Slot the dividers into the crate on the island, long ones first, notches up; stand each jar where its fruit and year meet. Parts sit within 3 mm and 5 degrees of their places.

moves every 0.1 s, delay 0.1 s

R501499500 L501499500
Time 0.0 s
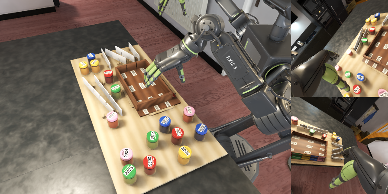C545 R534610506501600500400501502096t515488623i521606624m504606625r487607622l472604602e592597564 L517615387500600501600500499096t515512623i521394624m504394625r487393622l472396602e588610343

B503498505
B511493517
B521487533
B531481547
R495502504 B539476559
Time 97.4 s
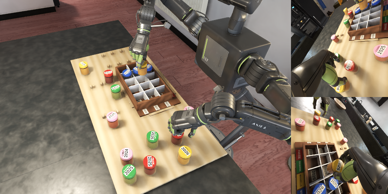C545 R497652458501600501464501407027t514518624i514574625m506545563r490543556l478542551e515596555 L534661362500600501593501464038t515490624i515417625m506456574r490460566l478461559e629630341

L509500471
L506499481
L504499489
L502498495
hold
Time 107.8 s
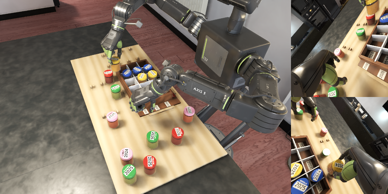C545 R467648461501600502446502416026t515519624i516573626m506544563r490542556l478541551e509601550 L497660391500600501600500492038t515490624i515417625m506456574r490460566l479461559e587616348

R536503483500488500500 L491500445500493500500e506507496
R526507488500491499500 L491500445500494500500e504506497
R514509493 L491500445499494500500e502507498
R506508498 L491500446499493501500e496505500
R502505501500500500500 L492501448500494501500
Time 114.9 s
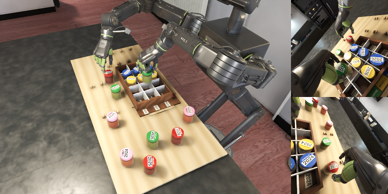C545 R453663469501600501464501407039t515510624i515583626m506544574r490540566l478539560e504613551 L503652445501600500600499506025t515481624i515426625m506455563r489457556l478458551e562596377

hold
hold
hold
L501499498
R502498498 L501499497
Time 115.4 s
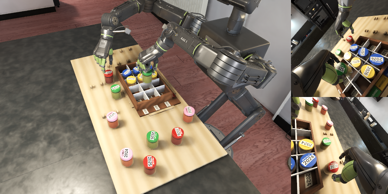C545 R453663469501600501464501407039t515510624i515583626m506544574r490540566l478539560e504613551 L503652446501600500600499506025t515481624i515426625m506455563r489457556l478458551e562596377

hold
hold
hold
R501503500 L501505500
R501507500500499500500 L501513501
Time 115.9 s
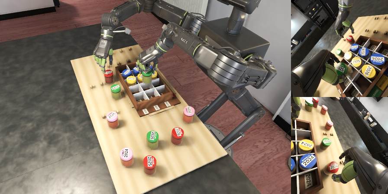C545 R453663468501600501464501407039t515510624i515583626m506544574r490540566l478539560e504613551 L503652445501600500600499506025t515481624i515426625m506455563r489457556l478458551e562597377

R502510499 L501521500
R502511499 L501525500500500501500e494509500
R502512499 L502527500e493510500
R502511500t500505500i500495500 L502526500e493511500
R501509500 L502519499
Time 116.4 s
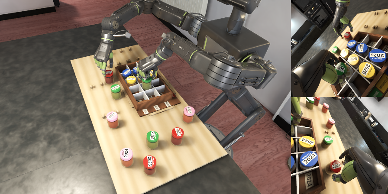C545 R453670468501600501465501406039t515510624i515583626m506544574r490540566l478539560e503616551 L503665445500600500600500506025t515481624i515426625m506455563r489457556l478458551e558602377

R501508500 L502513499t501486498i502514498
R501504499t500504500i500495500 L501505500t500495499i500505499
Ri500495500 L501501500t500501500i500499500
Rt500503500i500495500 Lt500503500i500497500
R501499500t500504500i500499500 L502500499t500505500i500495500
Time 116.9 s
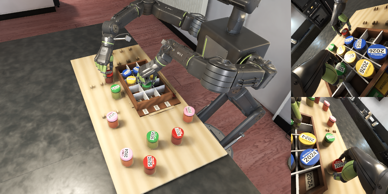C545 R453673468501600501465501406028t515517625i515576626m506544574r490540566l478539560e503617551 L503670445500600500600500506027t515482624i514424626m506455563r489457556l478458551e557604377

Rt500504500 Lt500507500i500493500m500501505r500501502l500502504
Rt500505499i500493499r500500499 Lt500504500i500495500m500502507r500502506l500501503
Rt501511498i502486497m500500497r500500497l501501498 Li500498500m500502508r500501504l501502506
R501498499t501516497i502480496 L501498499m500500506l501501504
R502493499i502482496m500500497r500500497l501501497 L501493500m500499504r500500502l500500503
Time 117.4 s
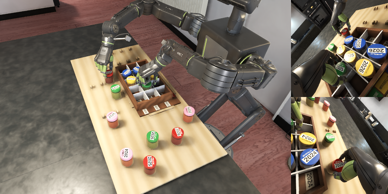C545 R453673468501600501465501406026t515518624i515575625m506544573r490540565l479539559e503617551 L503670445500600500600500506035t515488624i515418626m506457570r490459561l478460555e557604377

R502485500t501517496i502482496m500500497r500500497 L502486499l500500502
R502472500t501518496m500500497l500500498e503488499 L504476496r500500502
R502462500m500500497r500500497l500500498 L506470489t500502500i500498500m500500501r500500502
R504456498 L512478474500502500500r500500502l501500501
R507457495m500500497r500501497l500501498 L519490459500503500500r500500502l501500501e532501465
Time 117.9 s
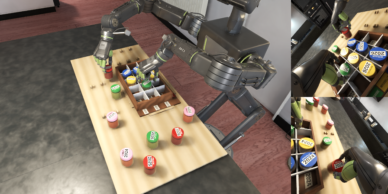C545 R453661469501600501464501407025t515518624i516573625m506544568r490540560l479540555e504612551 L504660442500600500600500506037t515489624i514417626m506456574r490459564l478461558e564600372

R517465484 L522498451500503500500e539507459
R528477473m500500497r500501497l500501498 L523501450500503500500e542511461
R535488466 L523502450500504500500r500501501e545515463
R538495464t502517497m500501498r500501498l500501498 L522501451500504500500e547518467
R540499463 L522502451500503500500e550519471
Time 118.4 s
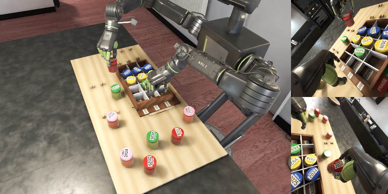C545 R465648456501600501464501407025t515518624i516573625m506544564r490541557l478541552e505603545 L515660416500600500600500499038t515490624i514416626m506456574r490460566l479461559e587607351

R540499463 L523502451500503499500
R539498463500500501500r499501499e502482474 L523501452500503500500
R539499463e503481471 L522502452500503500500
R537499466e504483471 L521502454499503500500
R533499469e504486472 L519501458499503499500
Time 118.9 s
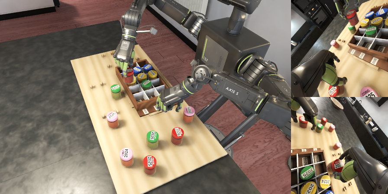C545 R485649436500600501464501407026t515518624i516573625m506545563r490542556l478542551e507594531 L526661390499600501600501494039t515490624i514416626m506456574r490460566l479461559e615618341

R526503476e503490476 L516501466500503499500
R519507484e501495482 L512500474
R510509493e500499490 L508500483499501500500
R504508498e499501495 L505499491499501500500
R501504501e499502498
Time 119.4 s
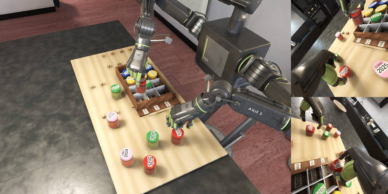C545 R495652426500600501464501407026t515518624i516573625m506545563r490542556l478542551e507591523 L533662374500600501599500490039t515490624i514416626m506456574r490460566l479461559e627624341

Re499501499 L501498500
L501499501
hold
hold
hold
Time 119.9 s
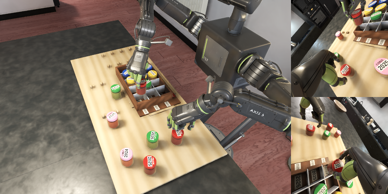C545 R495653426500600501464501407026t515518624i516573625m506545563r490542556l478542551e507592523 L533662374500600501599500490039t515490624i514416626m506456574r490460566l479461559e627624341

R500499503 L500499503
R500499504 L500498504
L500498503
R500498502
hold
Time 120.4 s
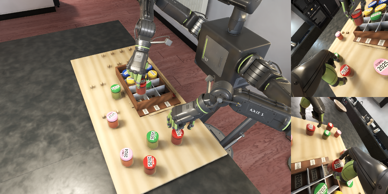C545 R495653427500600501464501407026t515518624i516573625m506545563r490542556l478542551e507592524 L533662374500600501599500490039t515490624i514416626m506456574r490460566l479461559e627624341

hold
R500505501 L500503501
R499512501500500499500 L500507501
R499520501 L500510500
R499525501e496506496 L500512500
R501527501e497505495 L500512501
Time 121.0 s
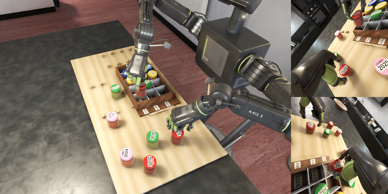C545 R494660426501600501464502407026t515518624i516573625m506545563r490542556l478542551e505594523 L533666374500600501599500490039t515490624i514416626m506456574r490460566l479461559e627625341

R502525501e496507495 L501511502t500495500i500505500
R501519502e496506496 L501509502
R500512502t502513498i501487498 L501507502
R500505501t500505499i500496499 L500504501t500496500i500505500
R501502501t500499500i500501500 Li500505500
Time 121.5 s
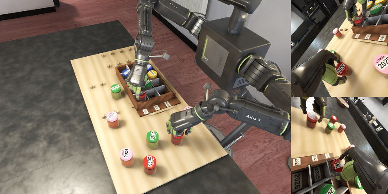C545 R494670426501600501464502407026t515518624i516573625m506545563r490542556l478542551e504597521 L533671374500600501599500490032t515486624i515421626m506456574r490460566l479461559e627626341

Rt499497500i500503500 Lt500497500i500506500
Rt500495500i500505500 Lt500496500i500501500
Rt500495500i500506500m500499505r500500503l501498503 Lt500496500
Rm500498507r500499503l500499503 Lt501498500i501506499
Rt500499500m500498507r500498507l501498505 Lt501492499i502513498m500500498r500500498l500500498
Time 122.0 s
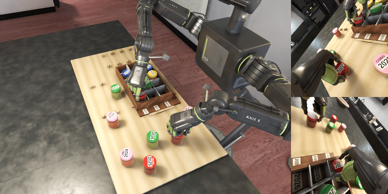C545 R494671426501600501464502407034t515513624i515579625m506544564r490542556l478541552e504597521 L533672374500600501599500490027t515482624i514424626m506456574r490460566l479461559e627626341

R501498502m500500506r500500504l500499503 Lt501486497i502519496m500500497r500500497
R501493502r500499503 L501493502t501483497i502519496m500500497l501500497
R500485502m500501503r500500502l500500502 L501484502t501482497m500500497r500500497
R495475504r500500502 L501471502m500500497r500500497l501499498
R488471507t500498500i500503500r500500502 L500461502t501481496m500500497l501500498
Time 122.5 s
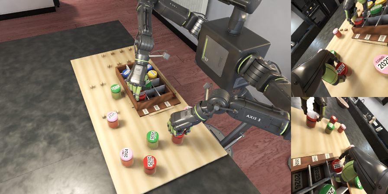C545 R494667427501600501464502407035t515512624i515581625m506544574r490541563l478539557e504596522 L533668374500600501599500490025t515482624i515427625m507456570r490460562l479461556e627625341

R473480513r500500502l501500502 L499454505m500500497r500500497l500500498
R458495519t500498500e494515514 L498455510500501499500
R452503521e493519513 L495468527500503499500t501482497m500500497r500499497l500500498e483479502
R455505519r500499501e492520510 L493482543500505500500
R463504516e494515506 L492492553499506500500m500500497r500499498l500499498
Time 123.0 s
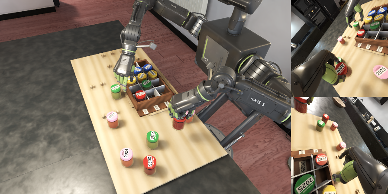C545 R476662434501600501464502407039t515510624i515584625m506544574r490541565l479539559e501603529 L531648382500600501599500487025t515482624i515427625m507456566r490460558l479460553e619616342

R472503513 L492497555500507500500
R482501509 L492498556500507500500
R490500506 L491498556500506500500t502482496m500499499r500499499l500499499
R495499503 L491498556500506501500e459478517
L491499555501507501500e460479521
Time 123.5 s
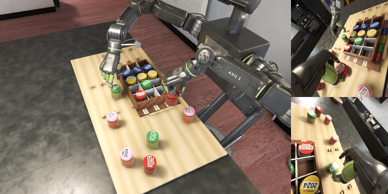C545 R464663439501600501464502407039t515510624i515584625m506544574r490540566l479539560e500607531 L526647411501600500597499475025t515482624i515427625m507456563r490459557l478459551e598604348

R501499501 L492498553501507500500r500498499e461481523
L493499549500506500500e463484524
L494503540500504500500e469489521
L496507529500503500500e477494516
L499508515
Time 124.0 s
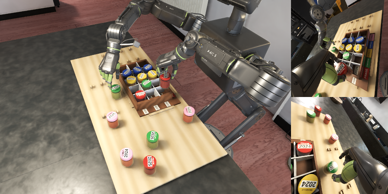C545 R464663440501600501464502407039t515510624i515584625m506544574r490540566l479539560e500607531 L522649436501600500594499465025t515482624i515427625m507455563r490457556l478459551e581597360

L501507505501501501500
L501504501
hold
L501499500
hold
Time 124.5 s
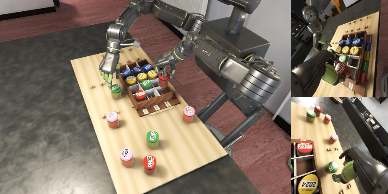C545 R464663439501600501464502407039t515510624i515584625m506544574r490540566l479539560e500607531 L522652438501600500593499464025t515482624i515427625m507455563r490457556l478459551e579597360

hold
hold
R502499499 L502498499
hold
R502499499 L502499499
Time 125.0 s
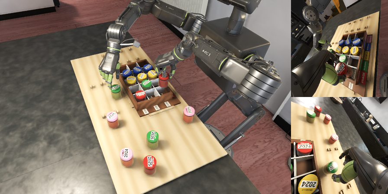C545 R464663439501600501464502407039t515510624i515584625m506544574r490540566l479539560e500607531 L522652438501600500593500464025t515482624i515427625m507455563r490457556l478459551e579598360

hold
hold
hold
R502502501 L500505500
R503506502 L500512501
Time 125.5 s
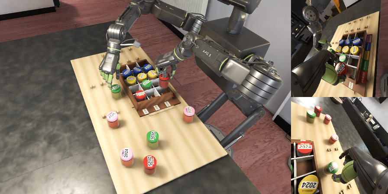C545 R464663439501600501464502407039t515510624i515584625m506544574r490540566l479539560e500607530 L522652438501600500593500464025t515482624i515427625m507455563r490457556l478459551e580598360

R503510502499501501500 L500520501
R503512501 L501525500
R502512500500500500500 L502528500
R501511500t500505500i500495500 L501526500e492511500
R501509500 L501519501e494507501
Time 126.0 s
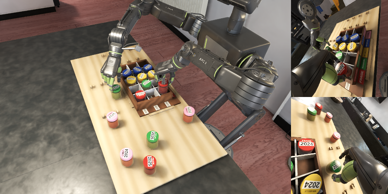C545 R465669440501600501464501407039t515510624i515584625m506544574r490540566l479539560e500609531 L522663438501600500593499464025t515482624i515427625m507455563r490457556l478459551e576603359

R501508500i500495500 L501512501t501486497i502514497
R501504501t500504500i500495500 L502506500t500495499i500505499
R501501500i500495500 Lt500501500i500499500
Rt500503500i500495500 Lt500503500i500497500
Rt500504500i500501500 Lt500505500i500495500
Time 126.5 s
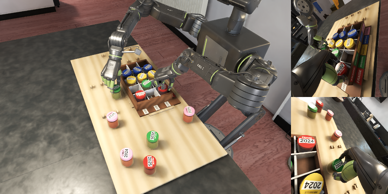C545 R465673439501600501464501407029t515516624i515576625m506544574r490540566l479539560e499611531 L522670438501600500593500464028t515483624i515425625m507455563r490457556l478459551e574606359

Rt500502500i500498500 Lt500507500i500493500m500501505r500502504l500500503
Rt501508499i501491499m500500498r500501498l500500499 Lt500503500m500502507l500501503
Rt501514497i501484497m500500497r500500497l500500497 Li500497500m500501509r500502507l501502506
Rt501517497i501483497m500500497l501500497 L501498500r500500504l501501503
Rt501518496i502482496m500500497r500500497 L501493500m500499504r500500502l500500503
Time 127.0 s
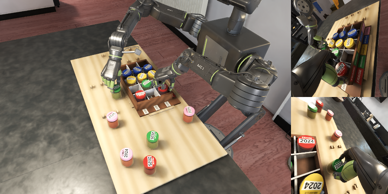C545 R465673439501600501464501407026t515518624i515575625m506544573r490540564l478540558e499611531 L522670438501600500593499464035t515488624i515418625m507457570r490459560l478460555e574606359

R502497501t501518497m500500497r500500497l501501498 L500485500r500500502l500500502
R502492501m500500497l500500498 L496475497
R501485500m500500497r500500497l500500498 L490470491t500502500i500498500
R501474500m500500497l500500498e503490499 L477479481m500500501r500500502l501500501
R502464500e505485499 L464492471
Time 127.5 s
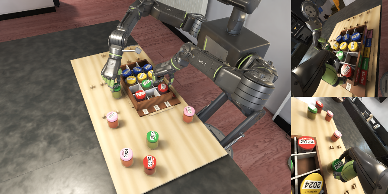C545 R465669440501600501464501407026t515519624i516574625m506544567r490540560l479540554e500609531 L518660435500600500593500464037t515489624i515417625m507456574r490459564l478460558e578603358

R502457499m500500497r500501497l500501498e506484499 L457500465
R506458500e506484499 L457502465r500501501
R520466501e508483504 L457502466l500501501
R536476501m500501498r500501499l500501498e511482510 L458502466
R544487502e511484510 L458502466
